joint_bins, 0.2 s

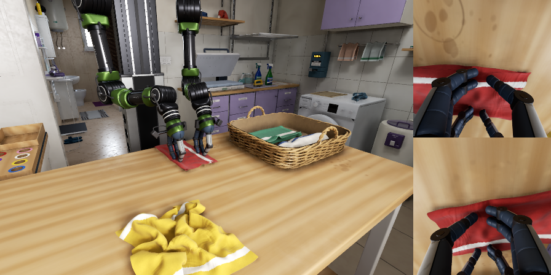R joints -21 1 99 -11 -63 -155, 507 -62 898, -3 9 -100, -100 0 3, 14, tips 0 -16 145, 12 15 146, -12 15 147. L joints -23 2 97 -12 -62 -153, 512 44 898, -2 -9 -100, 100 0 -2, 14, tips 0 16 146, 12 -15 146, -12 -15 147. Torso joints 733. Base. Camera 1190 -361 1263, -79 49 -36, 53 85 0

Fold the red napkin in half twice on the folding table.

128 128 128 128 128 128 34 128 128 128 128 129 129 128 128 128 128 128 128 128 128 128 35 128 128 128 128 128 128 128 128 128 128 128 128 128
